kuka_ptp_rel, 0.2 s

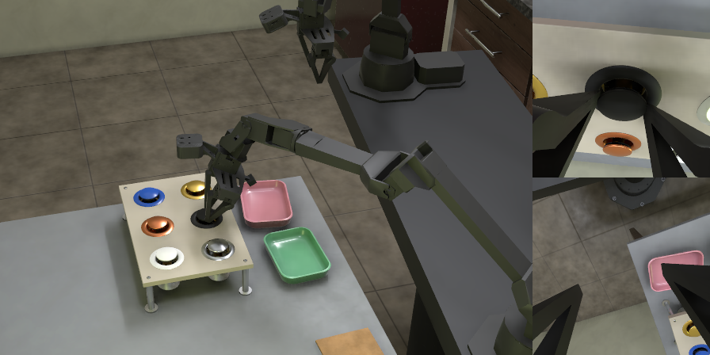R joints 51 9 78 -1 93 50, 316 -155 257, 0 -1 -100, -2 100 -1, 66. L joints 44 54 38 -18 71 44, 562 71 94, 42 1 -91, 6 100 3, 37. Camera 671 1409 1131, -13 -80 -58, -99 15 1

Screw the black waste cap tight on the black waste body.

L: PTP_REL {A1 -3.88, A2 -0.57, A3 -0.38, A4 12.84, A5 -0.34, A6 -30.79}
L: GRIP(27.0)
